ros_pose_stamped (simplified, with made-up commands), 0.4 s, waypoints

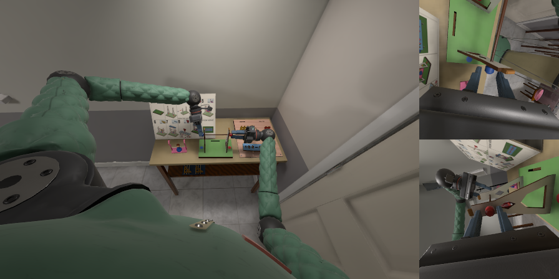R 694 120 157, -35 94 0, 0 0 -100, 33. L 621 305 166, -38 -36 -85, -79 -34 50, 34. Base. Head 23 52. Camera 133 36 817, 56 24 -79, 39 -92 0
right_pose: {position: {x: 0.6944, y: 0.1197, z: 0.1570}, orientation: {x: -0.695, y: -0.126, z: 0.127, w: 0.697}}
right_gripper: {position: 0.0335}
left_pose: {position: {x: 0.6211, y: 0.3052, z: 0.1657}, orientation: {x: 0.816, y: -0.509, z: -0.069, w: 0.265}}
left_gripper: {position: 0.0337}
base: {forward: 0.0000, left: 0.0000, turn_left: 0.000}
head: {pan: 0.406, tilt: 0.903}

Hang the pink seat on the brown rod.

right_pose: {position: {x: 0.6987, y: 0.0819, z: 0.1498}, orientation: {x: -0.726, y: -0.132, z: 0.086, w: 0.669}}
left_pose: {position: {x: 0.6173, y: 0.3364, z: 0.1842}, orientation: {x: 0.828, y: -0.516, z: -0.055, w: 0.213}}
head: {pan: 0.404, tilt: 0.902}
